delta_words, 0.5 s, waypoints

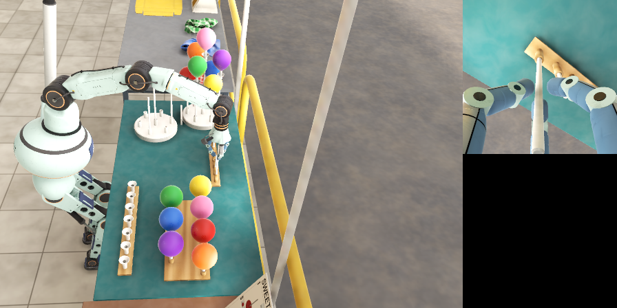R 47 1264 1471, -2 100 -2, -24 1 97, 16, tips 0 -15 147, 15 9 147, -13 8 147. Base. Camera 1435, 5 65 76, 100 -8 0

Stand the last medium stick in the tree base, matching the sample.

R down 4 tipaway 0 close 16t500509500i493496500m507496500
